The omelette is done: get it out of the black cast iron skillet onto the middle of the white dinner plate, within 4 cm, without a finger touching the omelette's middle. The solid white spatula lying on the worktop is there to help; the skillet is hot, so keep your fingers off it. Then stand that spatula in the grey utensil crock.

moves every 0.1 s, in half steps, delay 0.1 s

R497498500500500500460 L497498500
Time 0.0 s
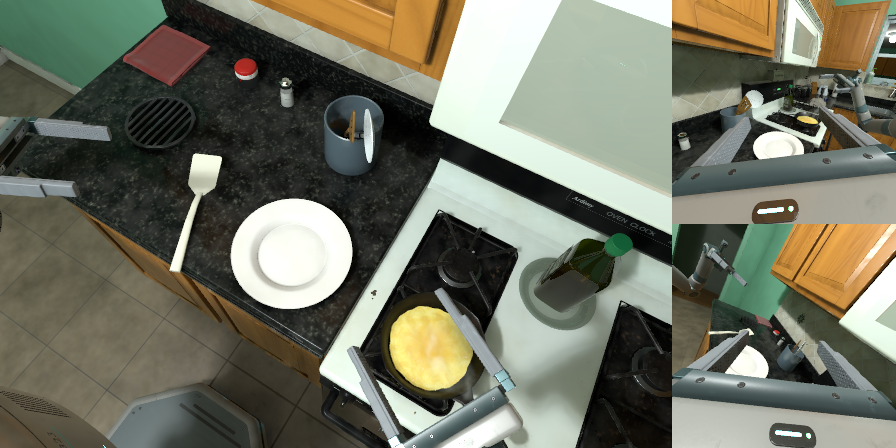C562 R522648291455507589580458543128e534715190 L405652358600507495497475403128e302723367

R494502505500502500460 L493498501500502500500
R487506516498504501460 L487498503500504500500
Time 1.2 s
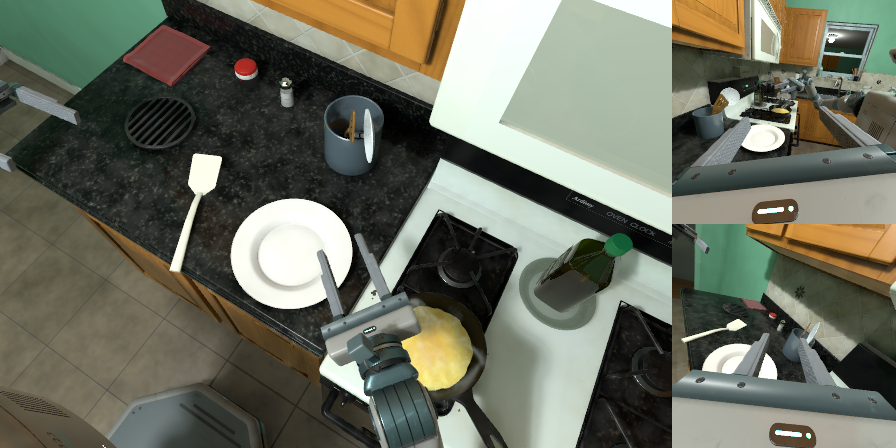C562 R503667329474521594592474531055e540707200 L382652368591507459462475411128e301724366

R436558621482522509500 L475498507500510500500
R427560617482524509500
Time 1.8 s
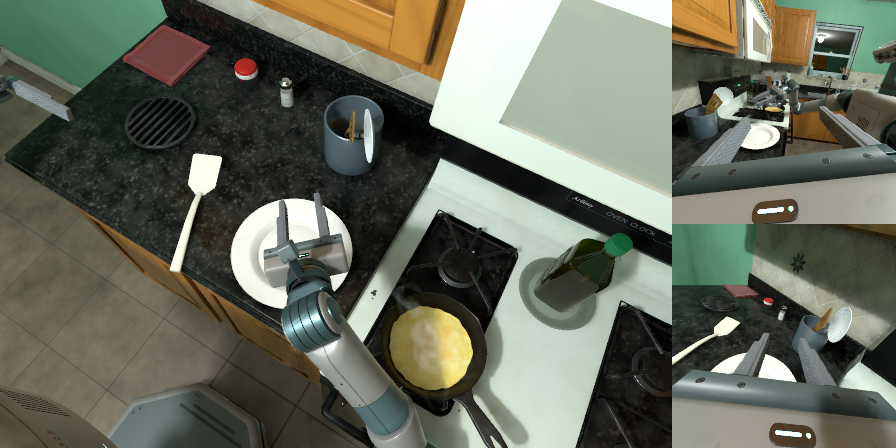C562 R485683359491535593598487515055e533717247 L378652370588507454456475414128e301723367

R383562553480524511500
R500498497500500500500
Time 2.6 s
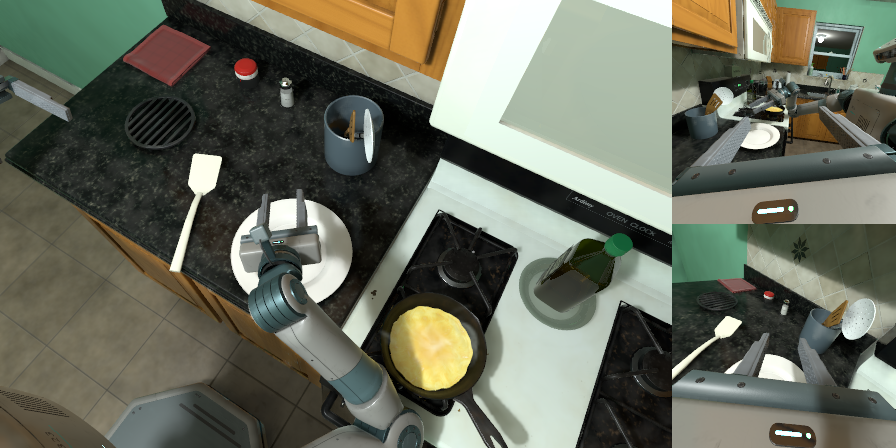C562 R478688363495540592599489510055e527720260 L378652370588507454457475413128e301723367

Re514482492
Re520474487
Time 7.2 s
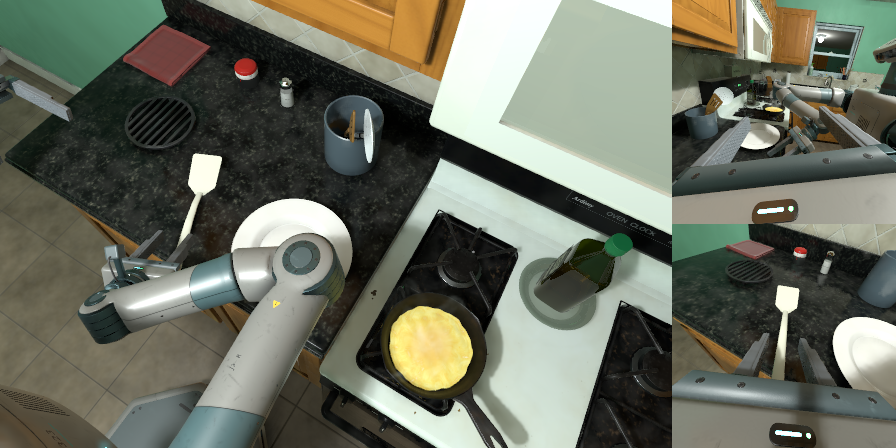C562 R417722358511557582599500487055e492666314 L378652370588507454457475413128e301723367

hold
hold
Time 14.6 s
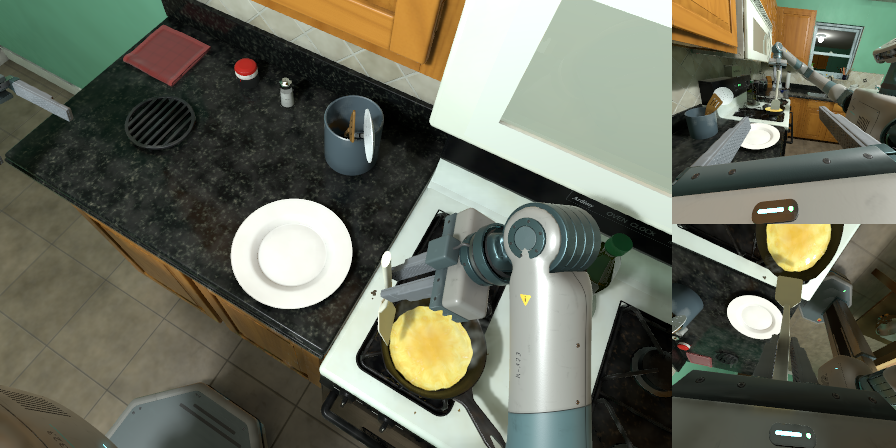C562 R522662308452587513472499404023e545641222 L378652370588507454457475413128e301723367

R502538493
R503534495
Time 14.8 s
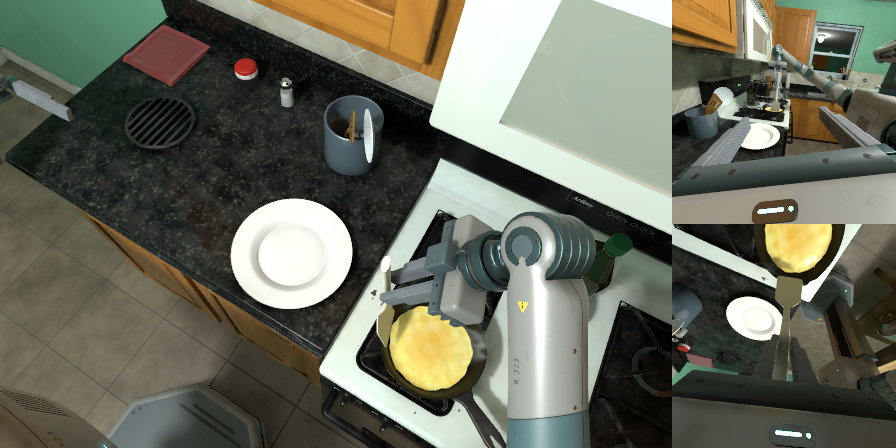C562 R523665307451586514472500404023e545643221 L378652370588507454457475413128e301723367

R506528495
R505524496
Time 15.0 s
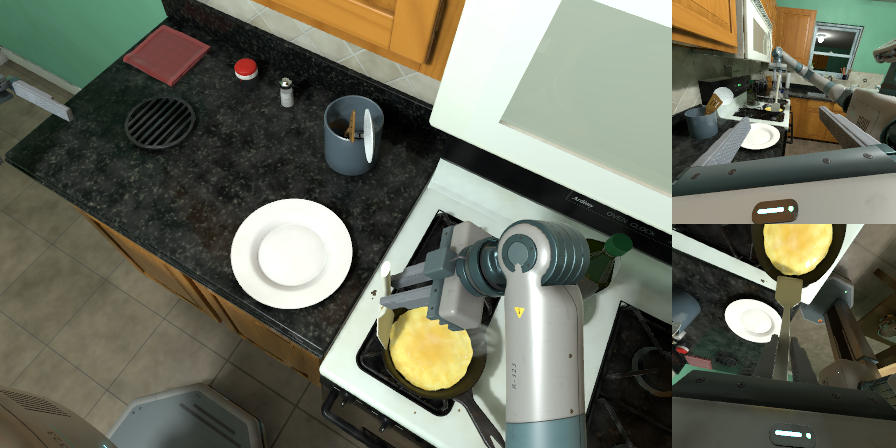C562 R523669307452586514472500404023e545644220 L378652370588507454457475413128e301723367

R505522496500500500500
R500518497
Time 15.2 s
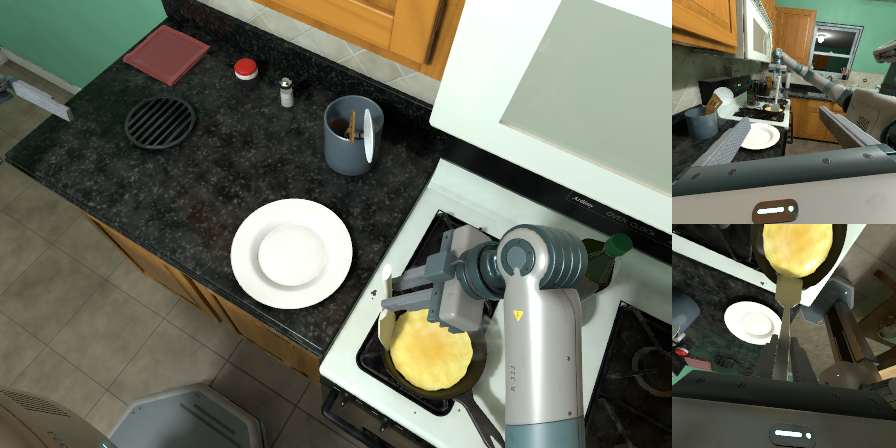C562 R524671307452587514472500404023e546645219 L378652370588507454457475413128e301723367

R496514498500500497500
R488510502498502491500
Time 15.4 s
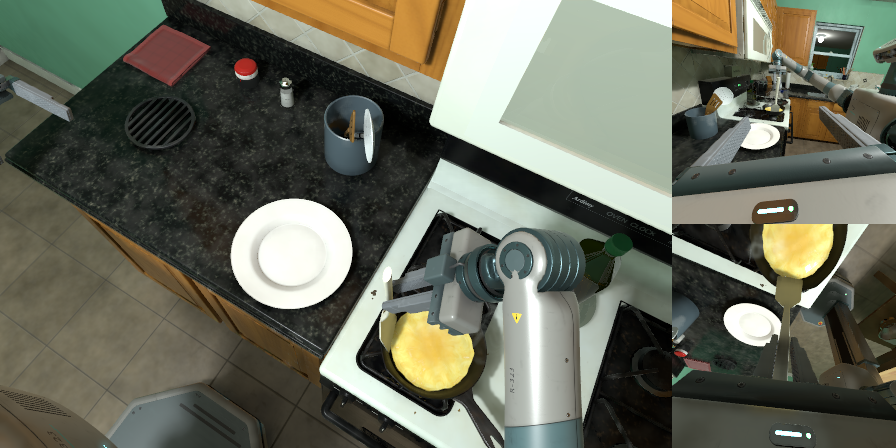C562 R524673307452587514472500404023e546646219 L378652370588507454457475413128e301723367

R480510503496502485500
R472516507492500478500
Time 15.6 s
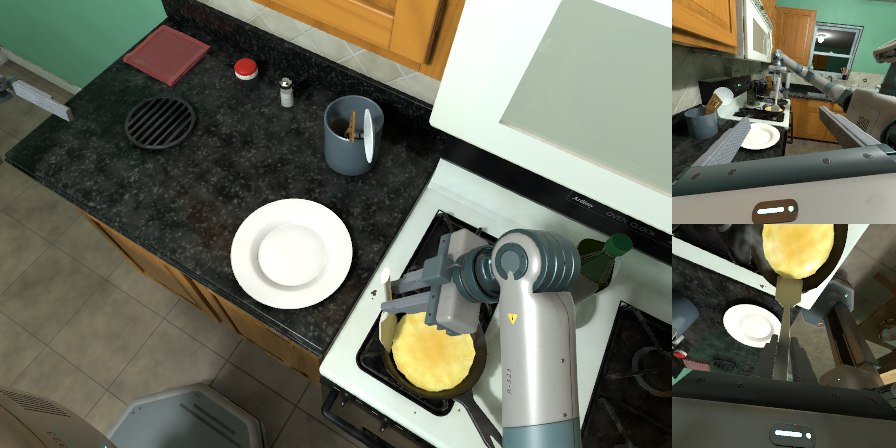C562 R523673307454588514472500404023e546646219 L378652370588507454457475413128e301723367

R463520509491500469500
R459528510488500463500
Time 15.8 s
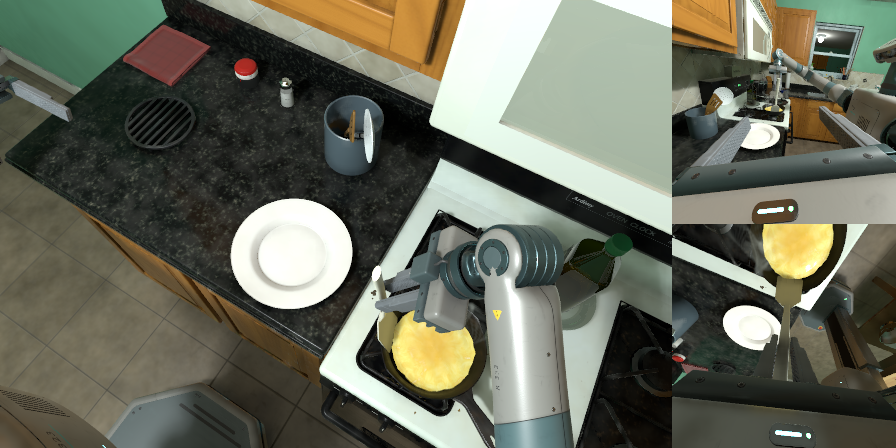C562 R521674308458590513471500404023e546645220 L378652370588507454457475413128e301723367

R456534512487500459500
R456540512486500457500
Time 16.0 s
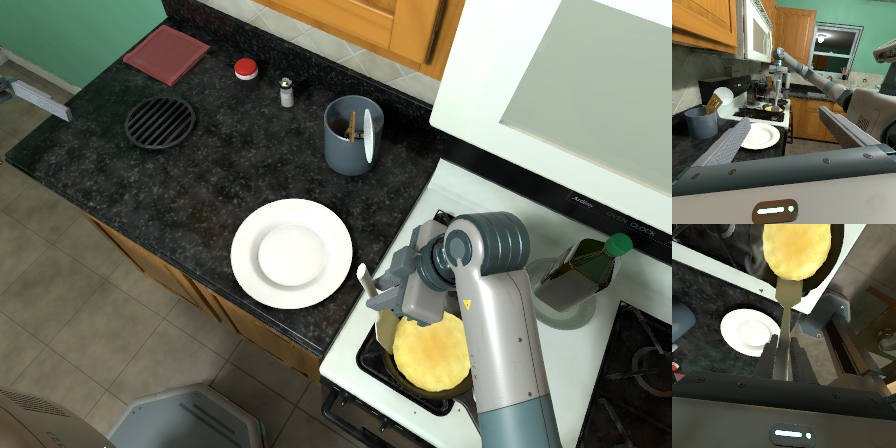C562 R517675309468594510471500404023e545642223 L378652370588507454457475413128e301723367

R458544511488500456500
R465548508487500459500
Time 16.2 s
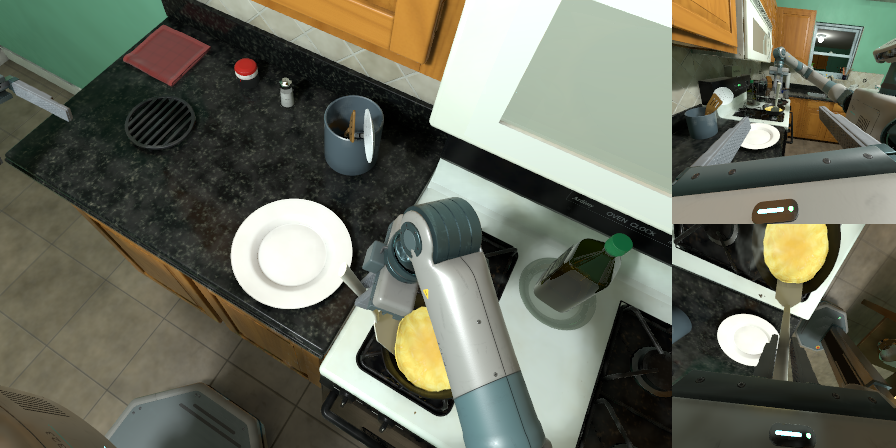C562 R514678310480598506471500404023e544639227 L378652370588507454457475413128e301723367

R473548504489500460500e482470558
R483550501490500462500
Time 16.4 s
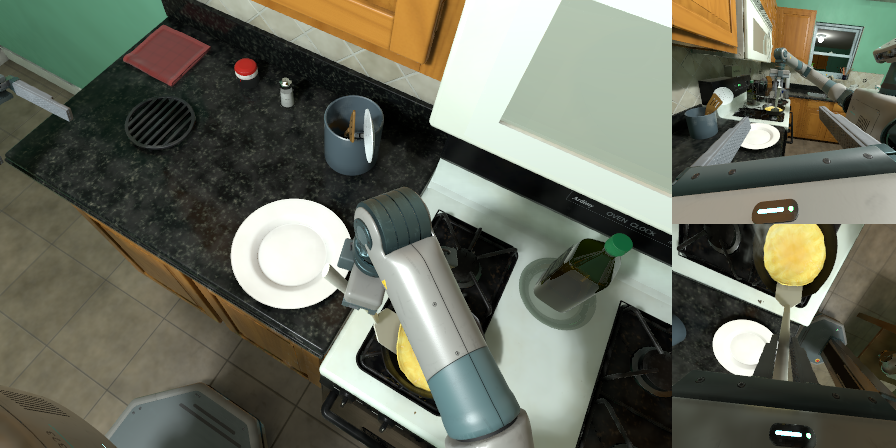C562 R510682311494600502471500404023e543637232 L378652370588507454457475414128e301723367

R492552499488500463500
R503550497491500466500
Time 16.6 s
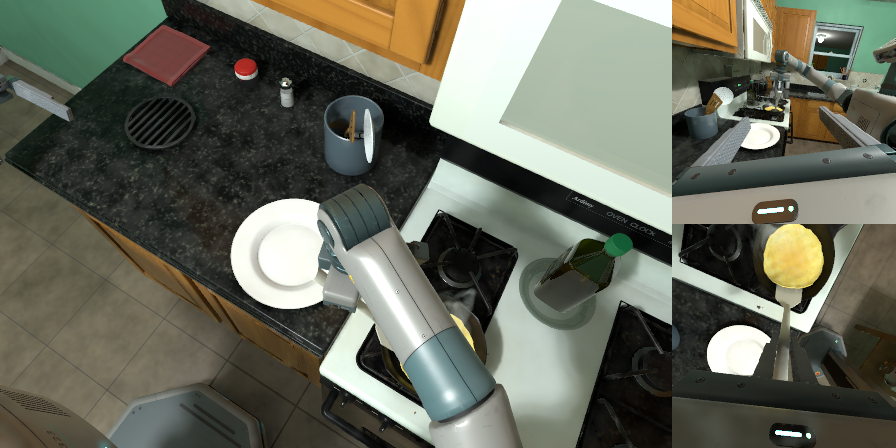C562 R509687311506600498471500404023e541634237 L378652370588507454457475413128e301723367

R512548496491500469500e484480541
R521546491492500471500e484476531
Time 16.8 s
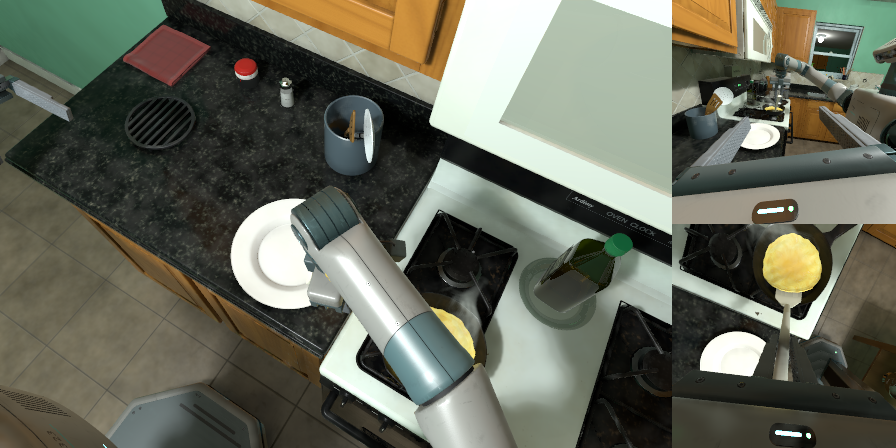C562 R508691311517598495471500404023e540633241 L378652370588507454457475413128e301723367

R527546489492500471500e484478531
R530542486493500475500e484482525
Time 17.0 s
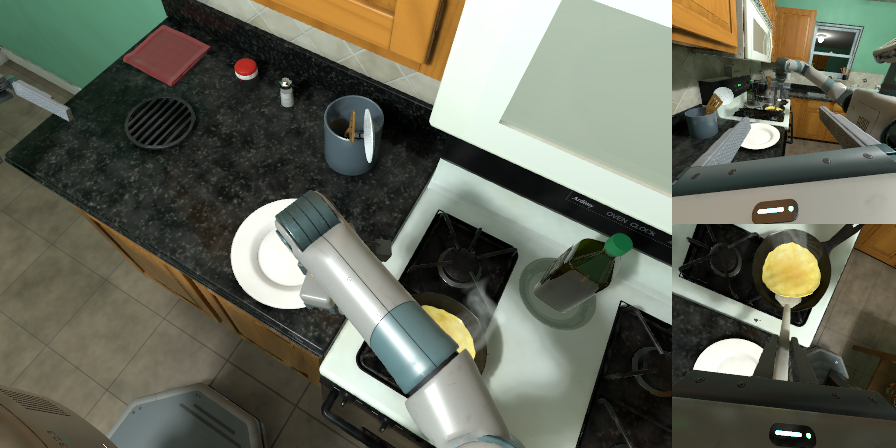C562 R510695311526596492471500404023e538630244 L378652370588507454457475413128e301723367

R533536487492500478500e487480518
R533530487495500481500e490488516
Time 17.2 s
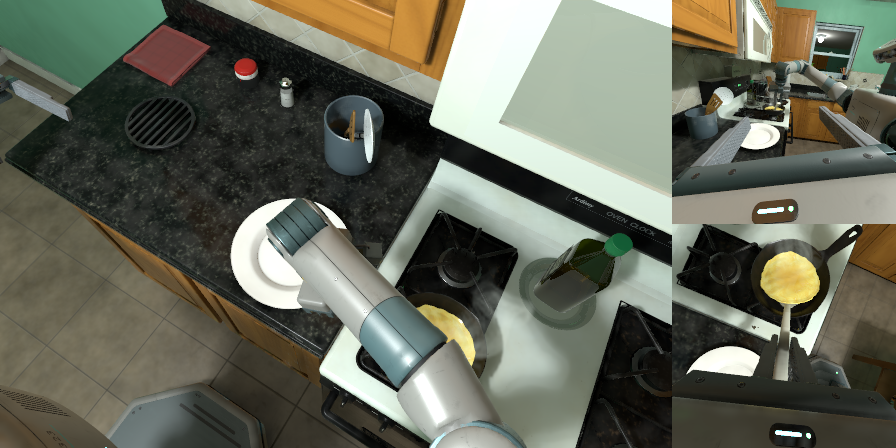C562 R512699310534594490471500404023e537629246 L378652370588507454457475413128e301723367

R530526489496500483500e493494516
R519520492496500483500e492498525
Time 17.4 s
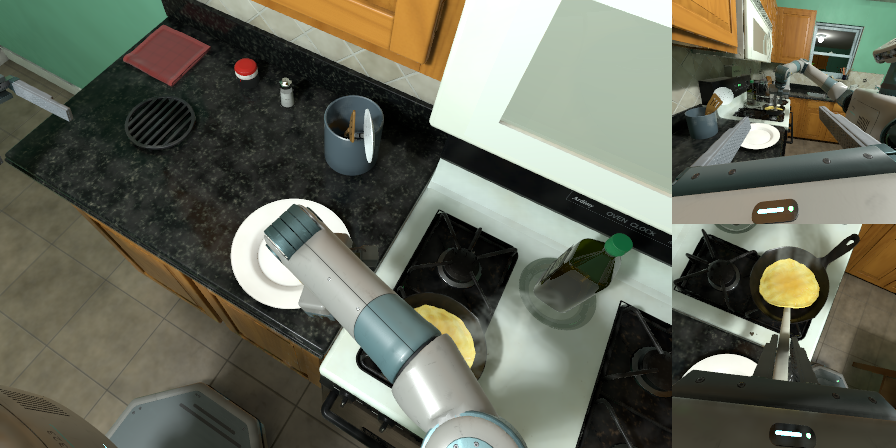C562 R515702309539591488471500404023e536627248 L378652370588507454457475413128e301723367

R507512497495498481500e484498541
R496506498494498477500e475492556
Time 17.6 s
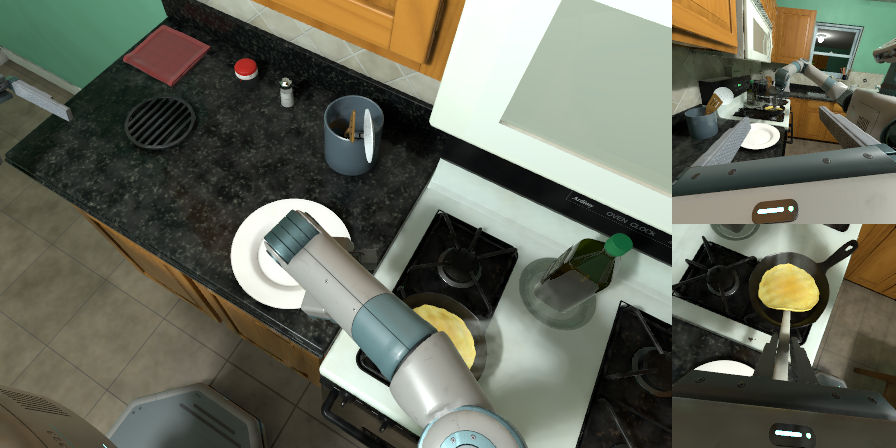C562 R517704309544589487471500404023e535627249 L378652370588507454457475413128e301723367

R488502502492500473500e463476568
R487500500492500473500e455466569
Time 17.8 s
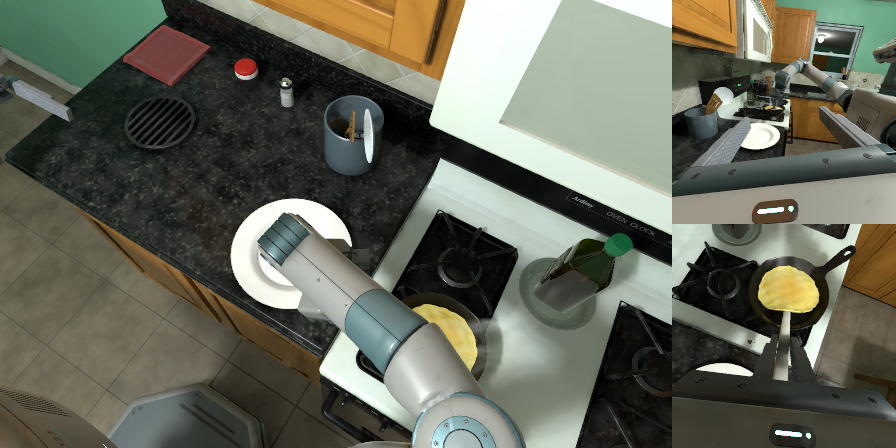C562 R517705309549586486472500404023e534626252 L378652370588507454457475413128e301723367

R488498502494500477500e455466562
R492496499495500481500e463476550
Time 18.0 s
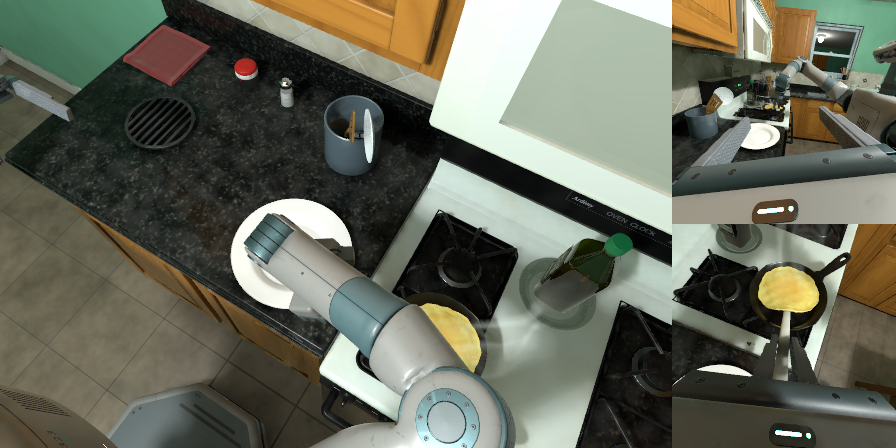C562 R516706309555582484471500404023e530624258 L378652370588507454457475413128e301723367

R493496498496500485500
R497496497497500490500
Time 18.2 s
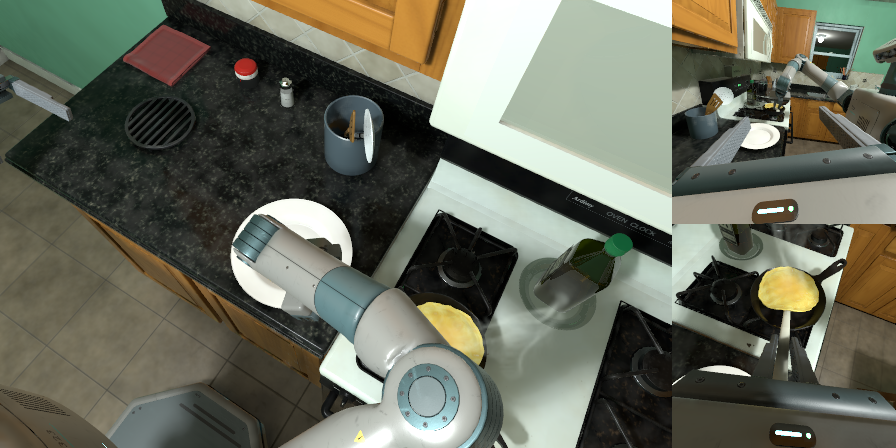C562 R515706309560578482472500404023e527621262 L378652370588507454457475413128e301723367

hold
R500496497499500496500
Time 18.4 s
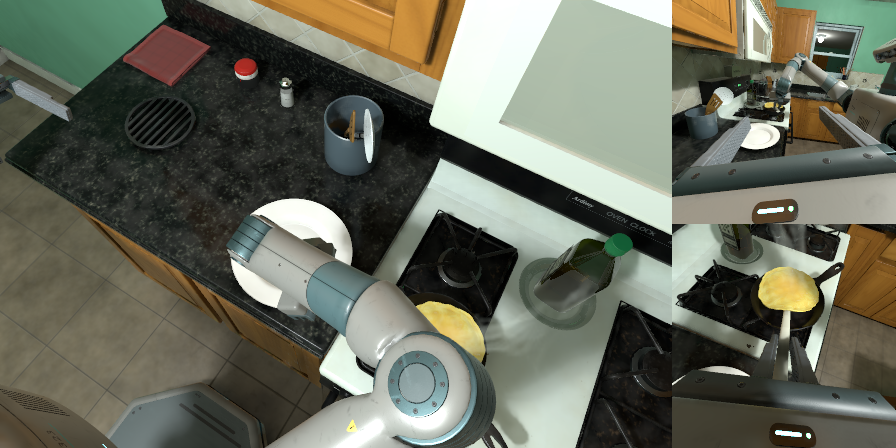C562 R515705309563576482472500404023e525620264 L378652370588507454457475413128e301723367

R500496497499500496500
hold
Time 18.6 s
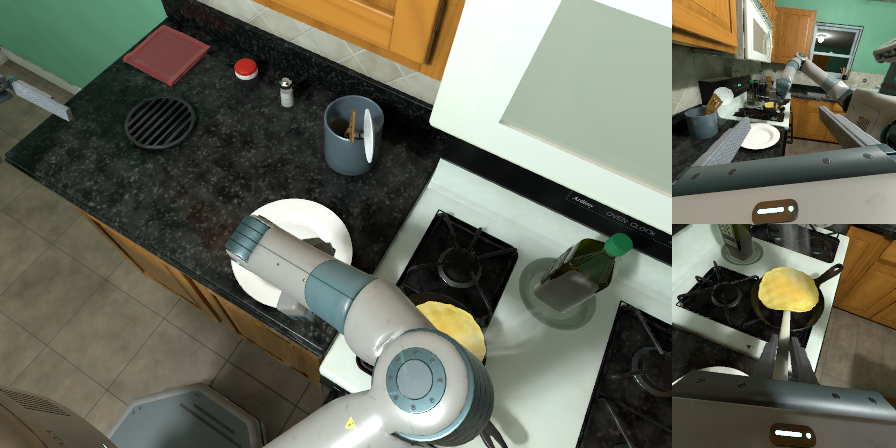C562 R515705309563575482472500404023e525620265 L378652370588507454457475413128e301723367

R500498497
hold
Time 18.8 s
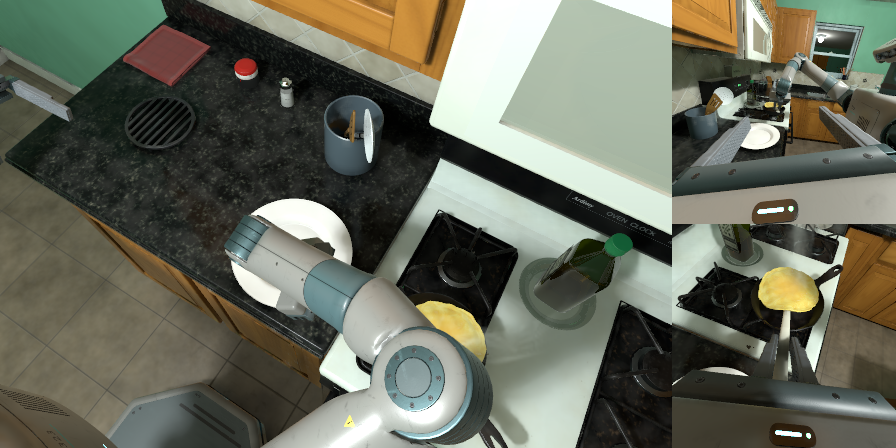C562 R515705309564575481472500404023e525620265 L378652370588507454457475413128e301723367

R500496497
R500492497
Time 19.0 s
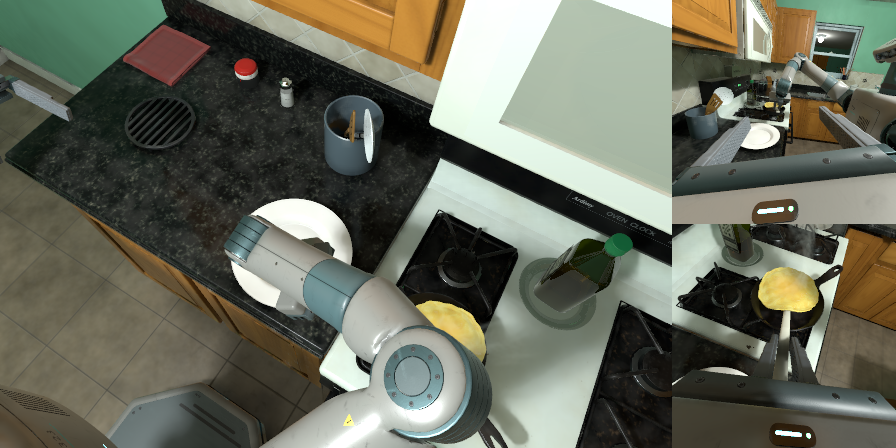C562 R515705309564575481472500404023e525620265 L378652370588507454457475413128e301723367

R500486497
R497480497
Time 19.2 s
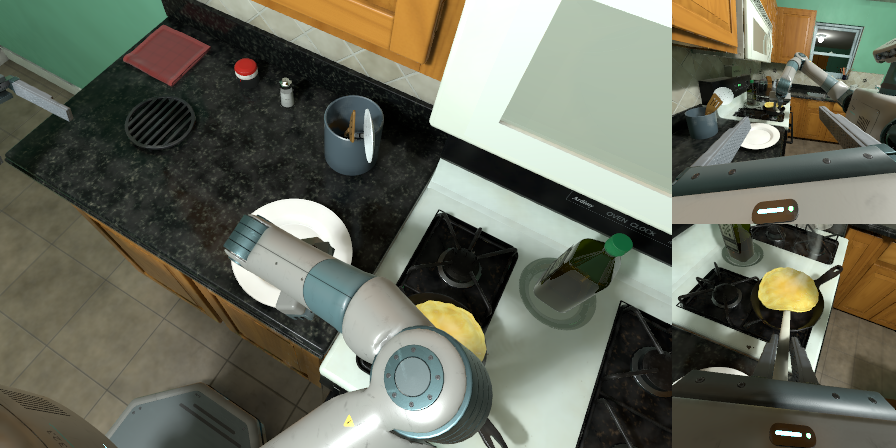C562 R515705310564575481472500404023e525620265 L378652370588507454457475413128e301723367

R492474499499498498500
R484472503499496498500
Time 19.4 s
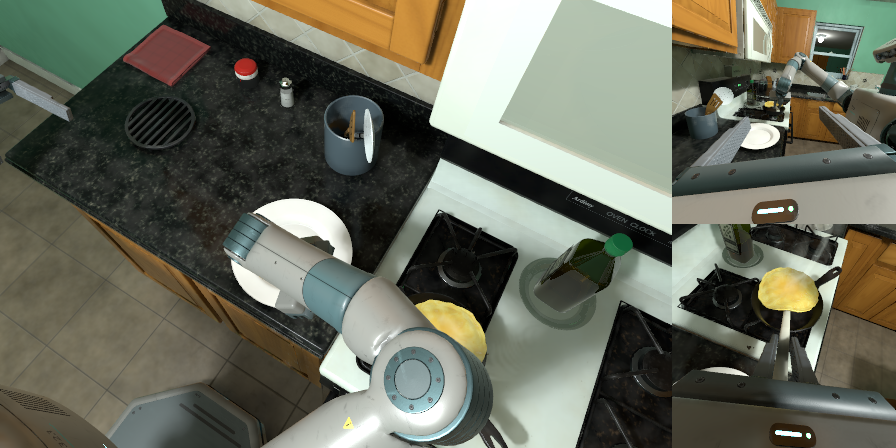C562 R515703309564575481472500404023e525619265 L378652370588507454457475413128e301723367

R468472508499492498500e473468514
R452476510499486498500e452450523
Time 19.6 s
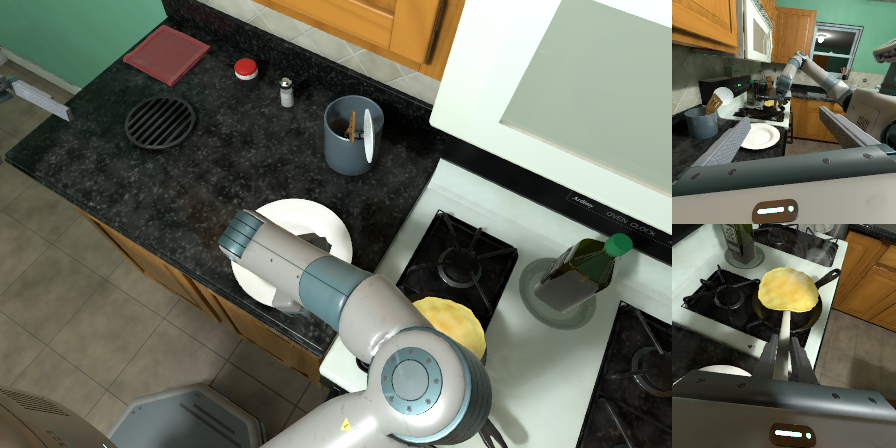C562 R513701310564575482473500404023e524618265 L378652370588507454457475413128e301723367

R433482515500482497500e445452537
R420488518499478498500e445466547
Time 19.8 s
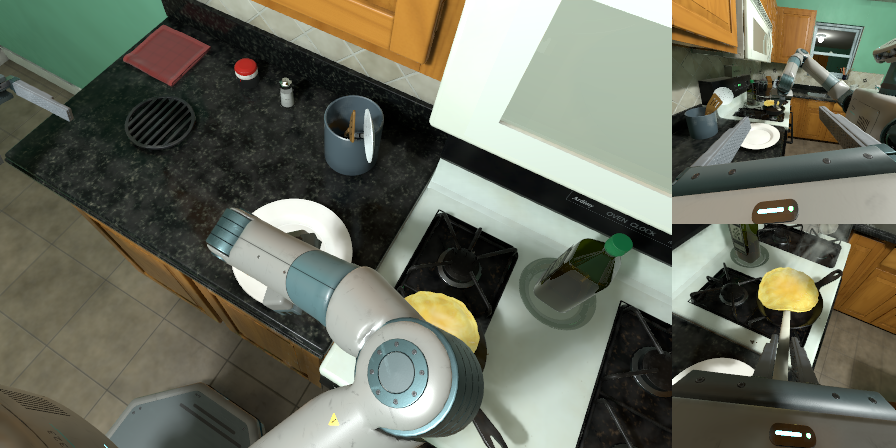C562 R509699311565575485477500403023e521614266 L378652370588507454457475413128e301723367

R408494523499476498500e445478557
R403500526499472498500e440484563
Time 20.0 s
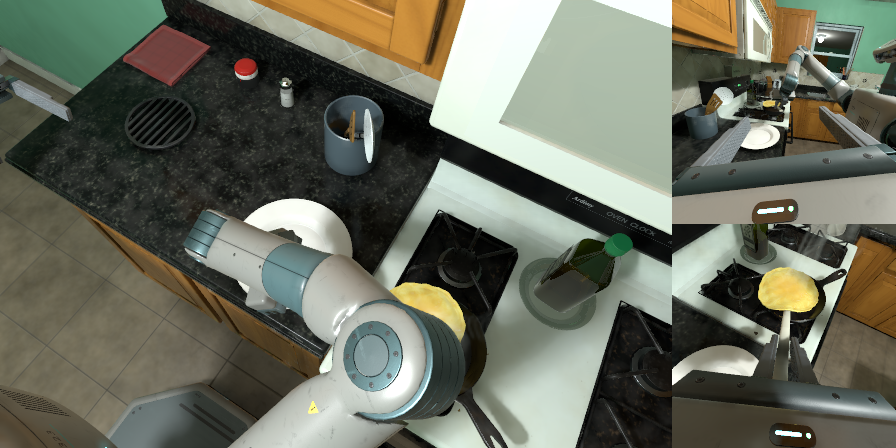C562 R501698313566574489484500401023e516610270 L378652370588507454457475413128e301723367

R396504527499470498500e436486567
R396506527499470498500e433488567
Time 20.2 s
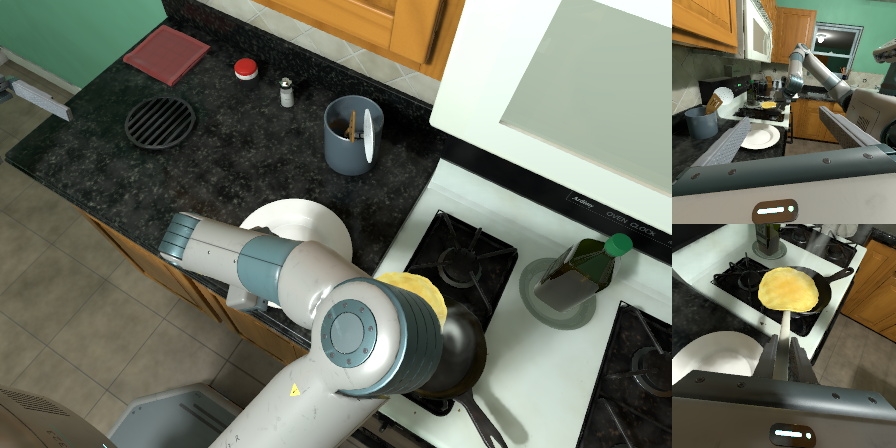C562 R493699316567574495492500400023e511609275 L378652370588507454457475413128e301723367

R396508527499470498500e433494567
R397514529500470500500e430500566
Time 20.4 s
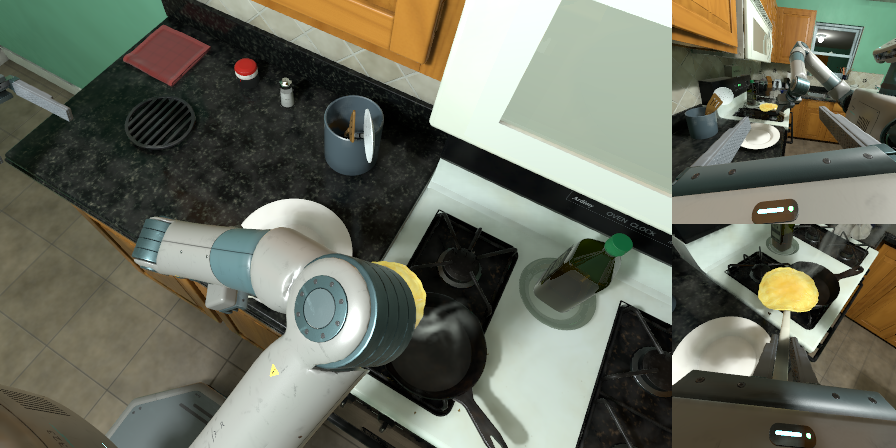C562 R484699318567574500501499400023e505608280 L378652370588507454457475413128e301723367

R397520529500468500500e427504566
R402524528502468499500e426508564
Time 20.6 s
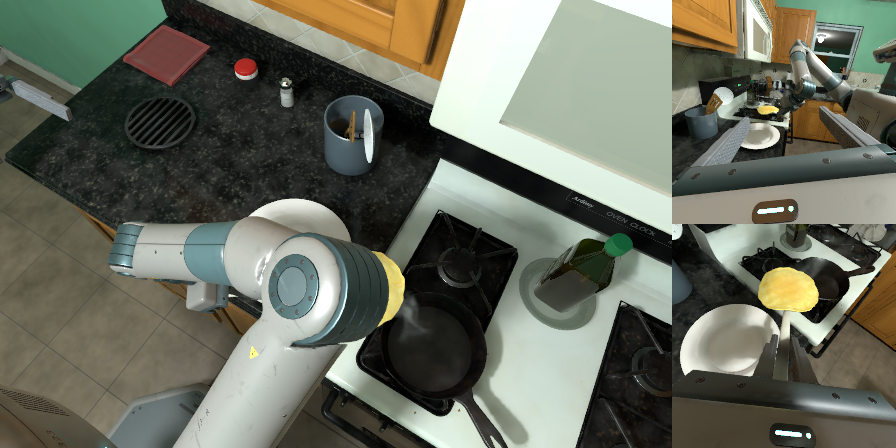C562 R475701321567574506510499401023e499607286 L378652370588507454457475413128e301723367

R403528529502468499500e425514563
R401532530502468499500e425520563
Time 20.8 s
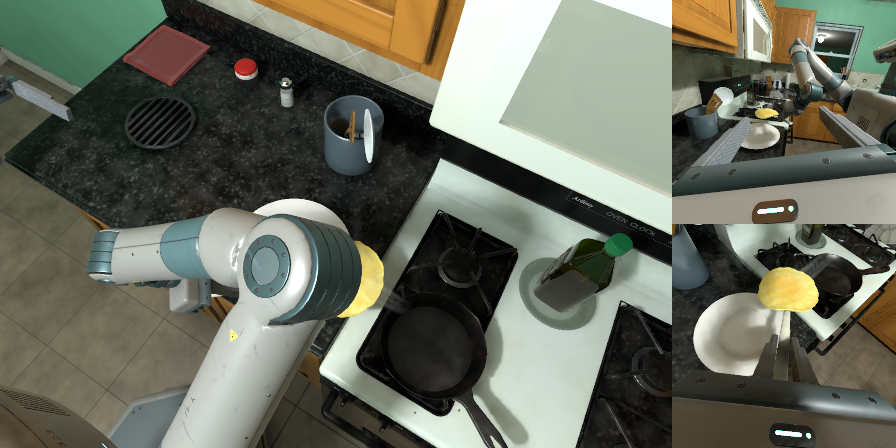C562 R466703324566574513520499402023e492608291 L378652370588507454457475413128e301723367

R404534531500468500500e425524560
R410532529499470498500e429522555
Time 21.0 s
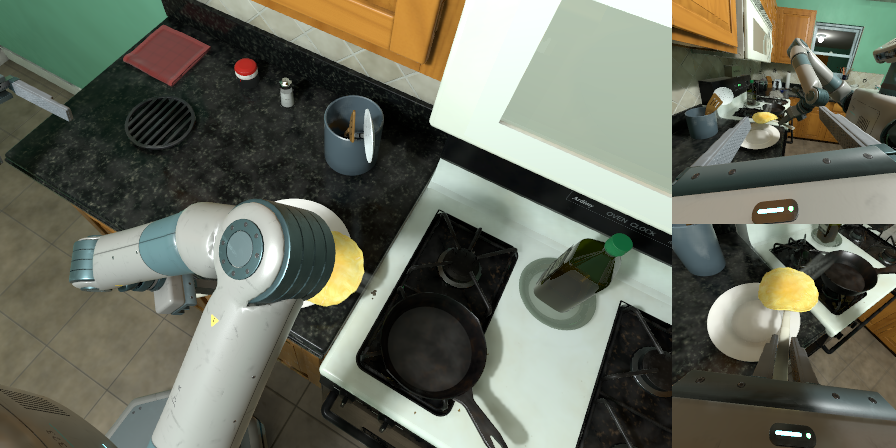C562 R458706326564574519529499404023e485609297 L378652370588507454457475413128e301723367

R423528526502474499500
R435524521502476499500
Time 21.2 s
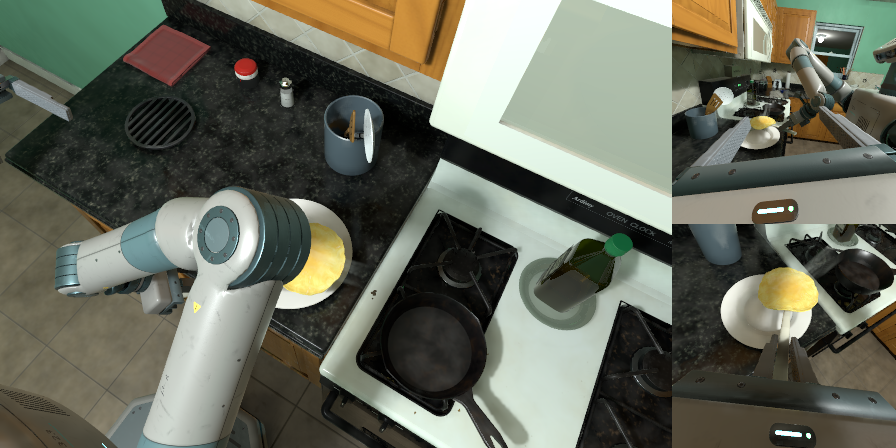C562 R450709329563574524537499407023e479611301 L378652370588507454457475413128e301723367

R453518515502482499500
R469510509502488499500
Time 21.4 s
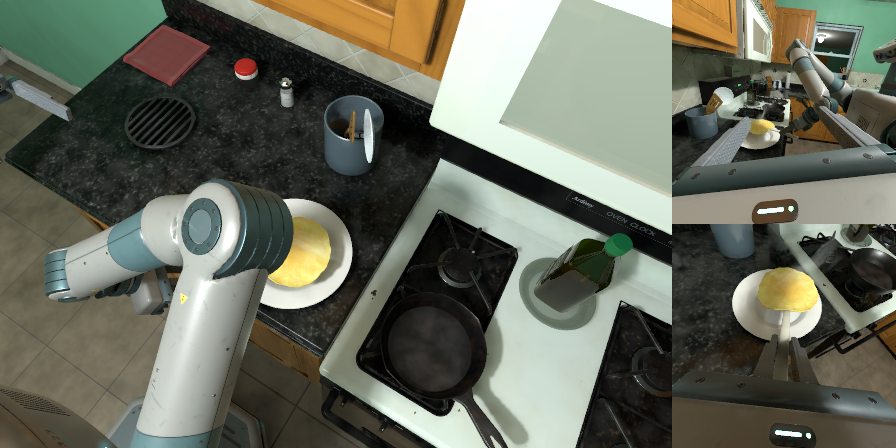C562 R445711331561574529544499410023e474613305 L378652370588507454457475413128e301723367

R484504505
R493500501
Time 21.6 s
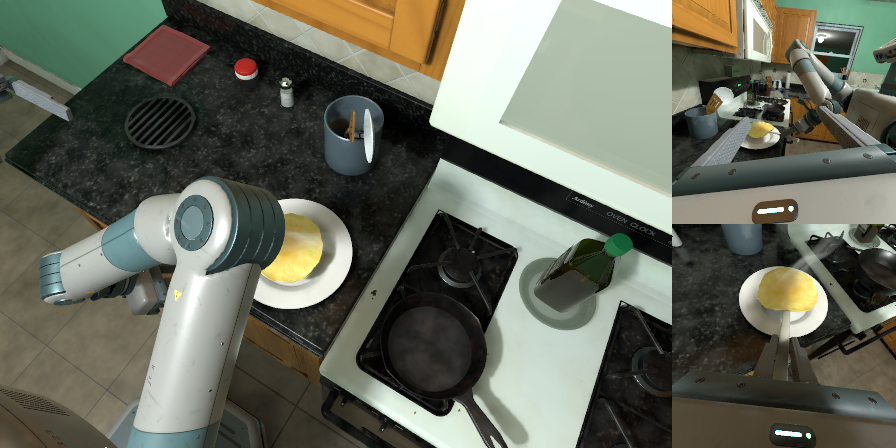C562 R442712332560574531547499412023e472614306 L378652370588507454457475413128e301723367

R499498498502498499500
R500498497
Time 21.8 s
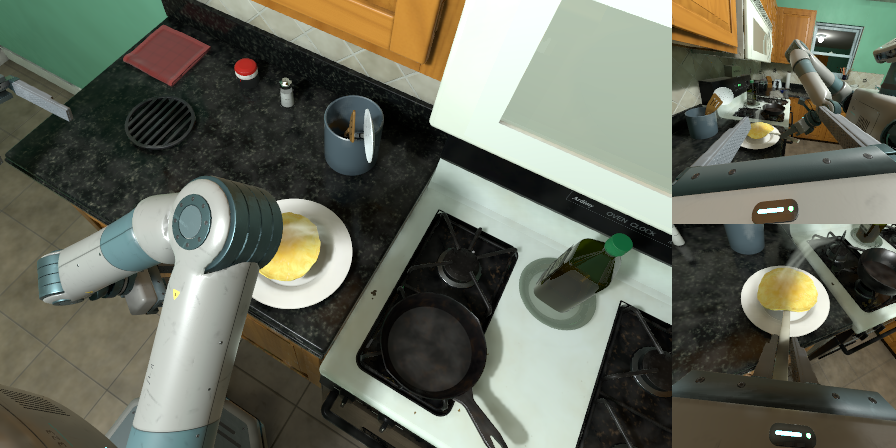C562 R441712332560574531547499412023e471614307 L378652370588507454457475413128e301723367

hold
hold
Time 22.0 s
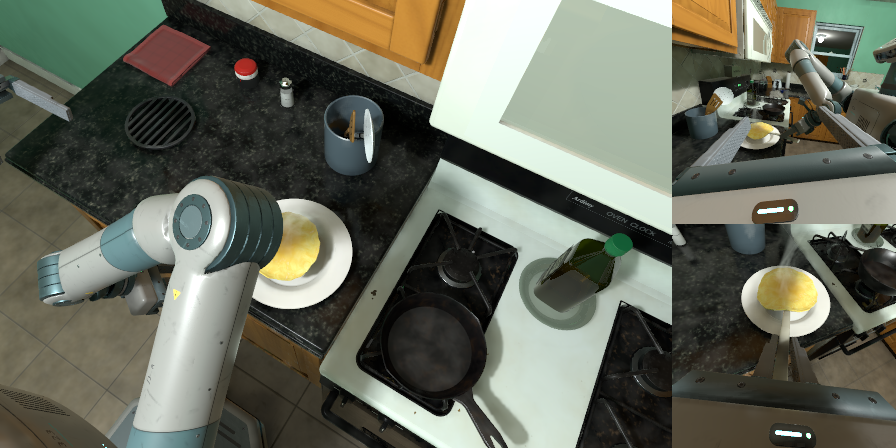C562 R441712332559574531548499412023e471614307 L378652370588507454457475413128e301723367

hold
hold
R505496496
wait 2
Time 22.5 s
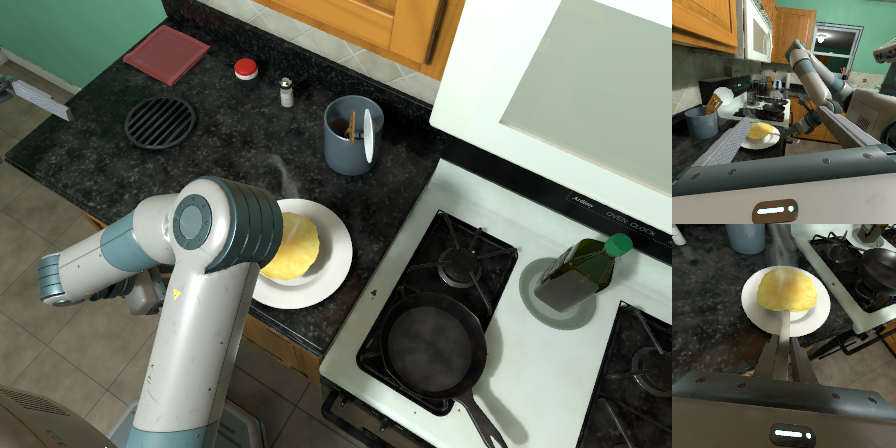C562 R441712332559574531548499412023e471614307 L378652370588507454457475413128e301723367

hold
R500498497
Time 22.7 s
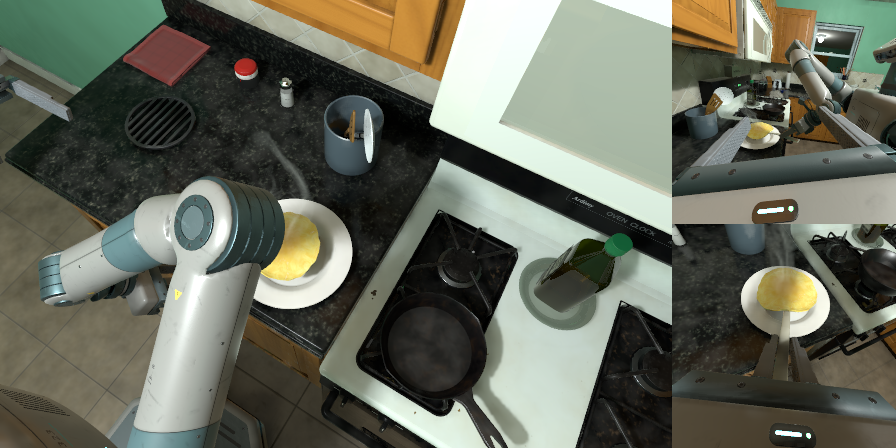C562 R442712332559574531548499412023e472614307 L378652370588507454457475413128e301723367

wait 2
R503502497500500503500
R509506498498500507500
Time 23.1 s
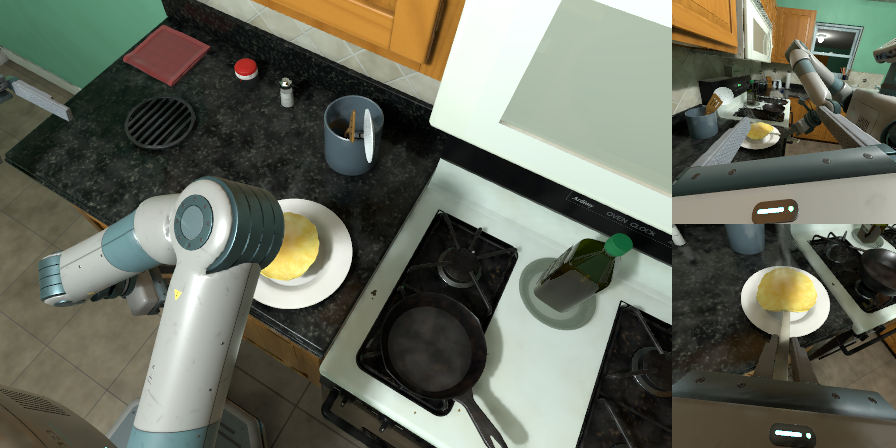C562 R442713332559574531548499412023e471614307 L378652370588507454457475413128e301723367

R514506499494500515500
R518500501491500520500
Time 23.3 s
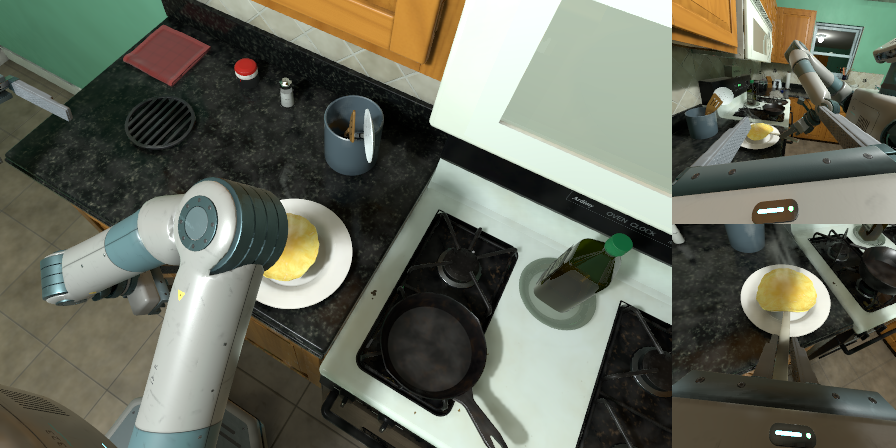C562 R442713332558576531548499412023e473615306 L378652370588507454457475413128e301723367

R518486501488500527500
R517472502487500528500
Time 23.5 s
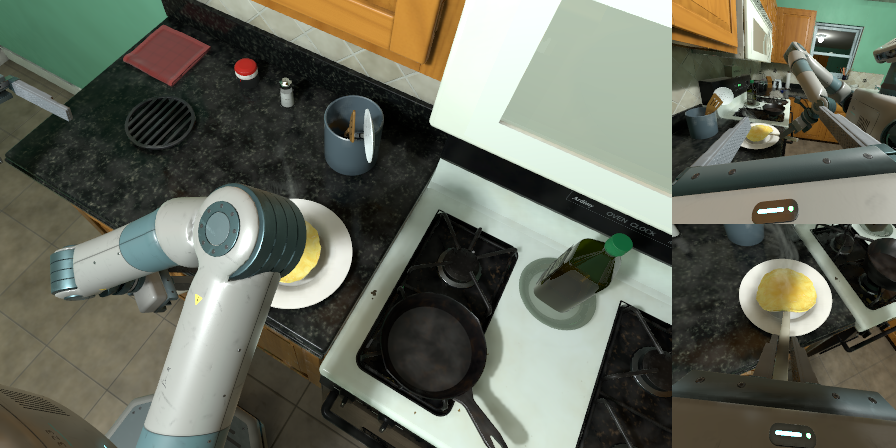C562 R444714333553580528548500412023e480616304 L378652370588507454457475413128e301723367

R511460501485500530500
R506454501485500530500
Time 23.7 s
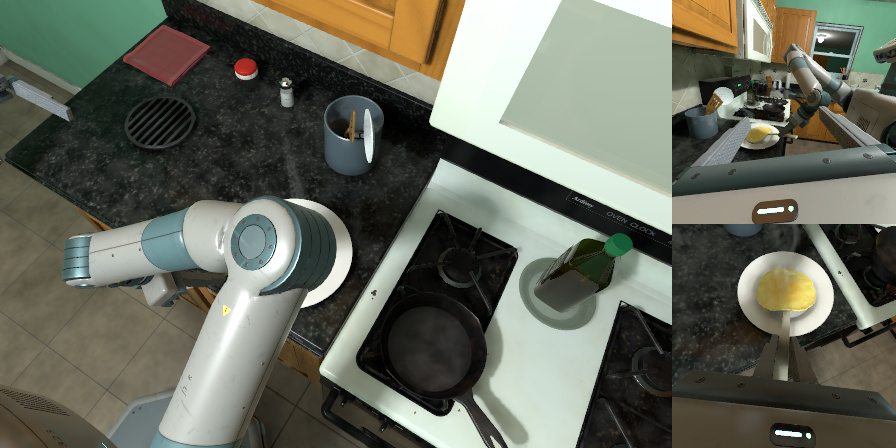C562 R445712333546585525548500412023e488616300 L378652370588507454457475413128e301723367

R492452493486500527500
R479456486489500524500e539498469
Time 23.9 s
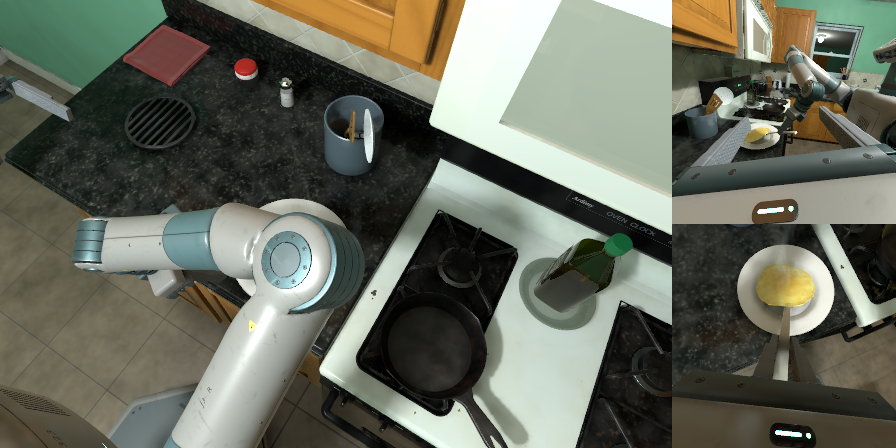C562 R446708333538590520547500412023e496617295 L378652370588507454457475413128e301723367

R461464477491500518500e512492486
R448472470494500512500e490488500
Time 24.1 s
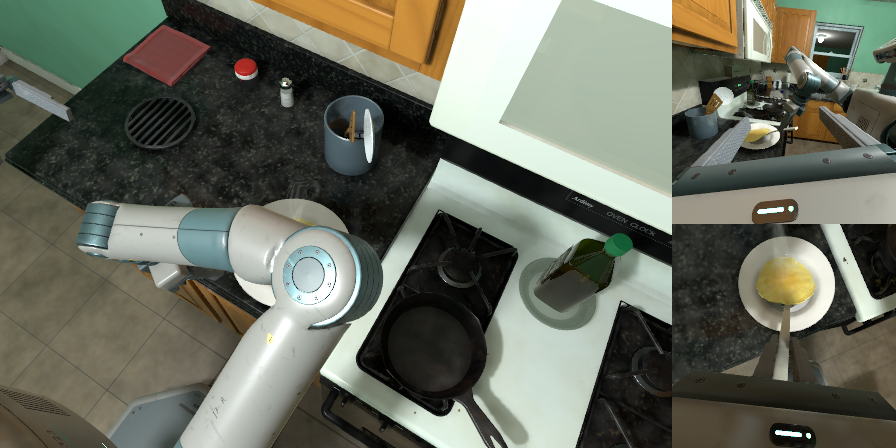C562 R444705333530594516547500412023e500617292 L378652370588507454457475413128e301723367

R436476464496500508500e470482511
R429476459e458476515
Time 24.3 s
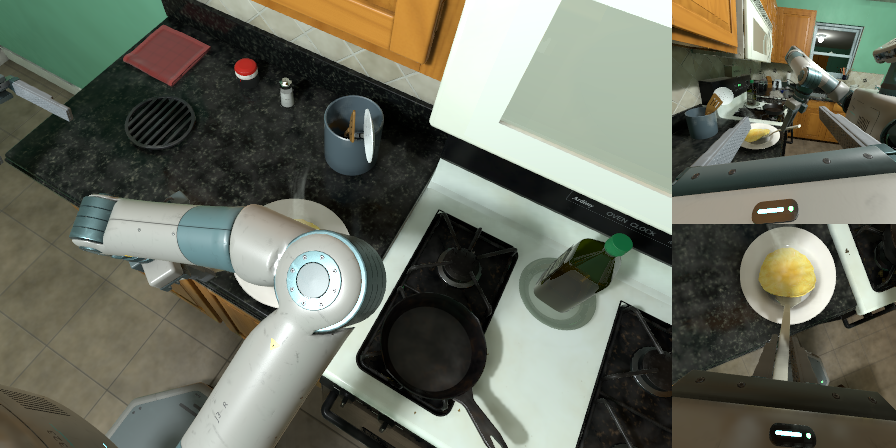C562 R440702330526596514547500412023e500615292 L378652370588507454457475413128e301723367

R427468456e450468514
R432458460497498500500e449464510
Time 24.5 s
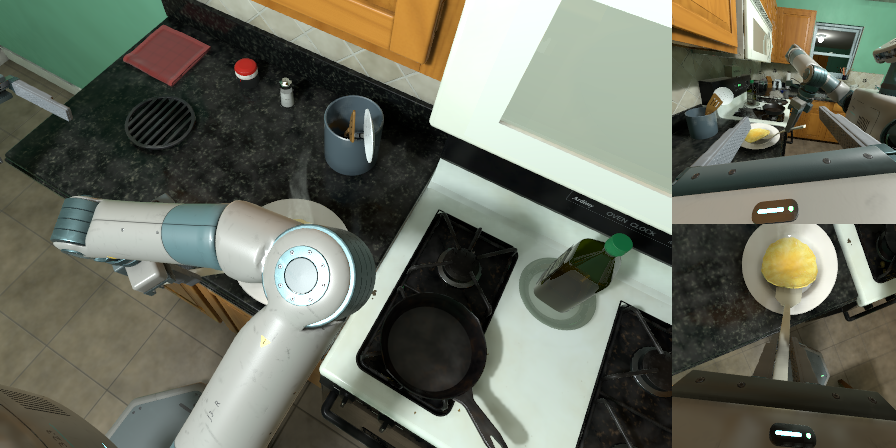C562 R434700327524596514547501412023e496613293 L378652370588507454457475413128e301723367

R455444472490490498500e463470502
R486438486479478493500e483486501
